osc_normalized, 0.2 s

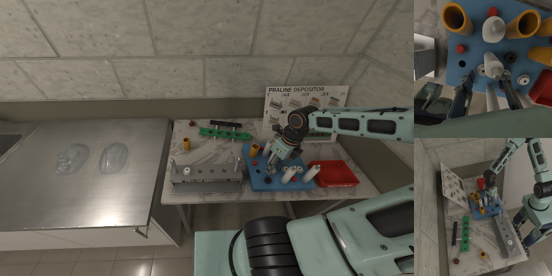R 349 -176 66, 0 0 -100, 50 -87 0, 50. Base. Camera 0 132 647, 68 -2 -74, -3 -100 0

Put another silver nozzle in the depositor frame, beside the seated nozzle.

[0.000, 0.003, -0.047, 0.001, -0.012, -0.001, 0.58, 0.000, 0.000, 0.000]
